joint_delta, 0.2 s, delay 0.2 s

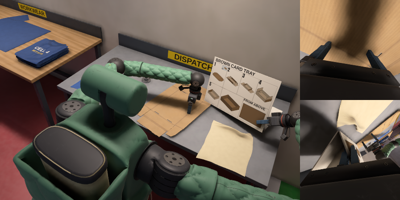R joints 67 76 -68 100 129 -65 -37, 738 -449 112, 14 75 -64, -80 47 38, 7. L joints 81 24 -87 98 83 -92 -5, 745 -48 16, -2 2 -100, 98 19 -2, 110. Torso joints 549. Base. Camera -366 -439 1054, 64 41 -65, 55 -83 2

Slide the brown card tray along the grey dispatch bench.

R495499496520498526528493 L488496496502478522545500 T498
